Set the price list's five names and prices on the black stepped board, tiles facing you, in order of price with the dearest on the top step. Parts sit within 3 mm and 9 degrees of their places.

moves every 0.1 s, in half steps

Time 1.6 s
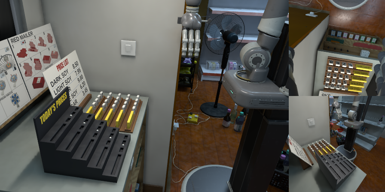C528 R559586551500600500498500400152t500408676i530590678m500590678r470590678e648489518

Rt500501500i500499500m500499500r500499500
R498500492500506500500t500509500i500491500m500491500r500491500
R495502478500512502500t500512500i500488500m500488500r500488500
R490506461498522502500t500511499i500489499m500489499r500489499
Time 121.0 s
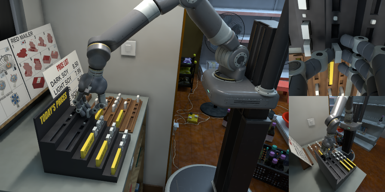C528 R445636474479598504403479515009t500484676i530515678m500517678r470514678e540518497

Rt500498500i500502500m500502500r500502500
Rt500497500i500504500m500503500r500504500
Rt500497500m500503500
Rt500497500m500501500r500504500
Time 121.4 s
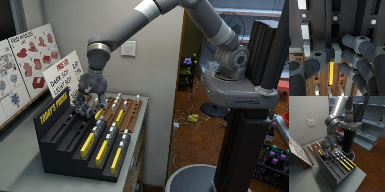C528 R445637474479598504403479515015t500481676i530518678m500520678r470517678e540518497

hold
hold
R500494500t500499500
R502482500
R503478512
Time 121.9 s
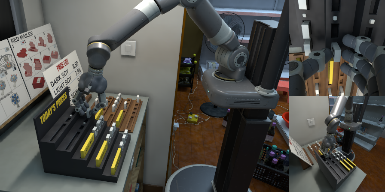C528 R445635474479598504403479515017t500479676i530518678m500520678r470519678e541517497

R504482530
R505488552
R506496566498500498500
R508504577
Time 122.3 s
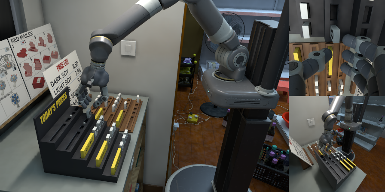C528 R446632484480598503403479515017t500479676i530518678m500520678r470519678e543514503

R507512587500500498500
R509518591
R511524597500500498500
R513528599
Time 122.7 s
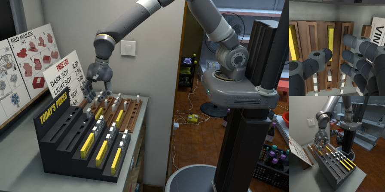C528 R448635502480598503403480515017t500479676i530518678m500520678r470519678e543512512

R513530597500502498500
R513532595500502498500
R513534593498500498500
R513536587
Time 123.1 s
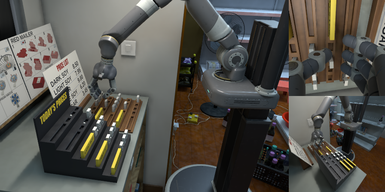C528 R451643526482598503403482515017t500479676i530518678m500520678r470519678e541514523

R512534579500500498500
R509532565
R505530552
R504528534
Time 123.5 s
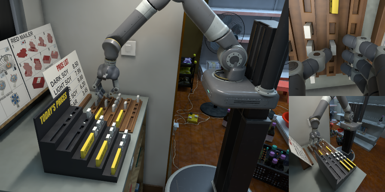C528 R453651541483599502403483515017t500479676i530518678m500520678r470519678e538517531

R503524514
R502516500
hold
R500502500
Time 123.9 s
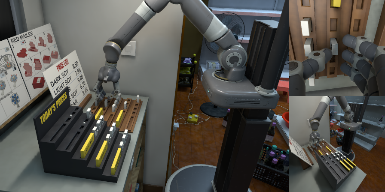C528 R454655543483599503403483515017t500479676i530518678m500520678r470519678e537518532

hold
hold
R500508500500498500500
R500524500500496500500
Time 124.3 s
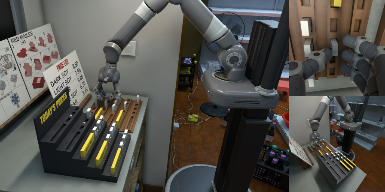C528 R454655543483599503403483515017t500479676i530518678m500520678r470519678e536519532

R500532500500496500500
R498528500
R500516498
hold
